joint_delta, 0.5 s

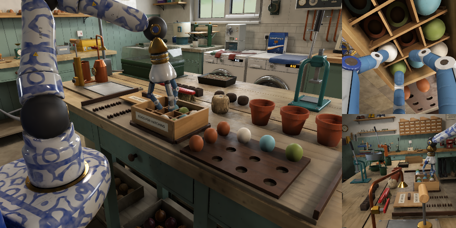R joints -52 31 -94 119 34 60 17, 400 -161 108, 8 -11 -99, 28 -95 12, 38, tips 0 -28 147, 23 13 146, -23 14 146. Torso joints 484. Base. Camera -300 -538 386, 83 43 -36, 46 -89 -2

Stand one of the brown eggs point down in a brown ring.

R535477500495479507462517t500491500i508505500m492504501 B500500500
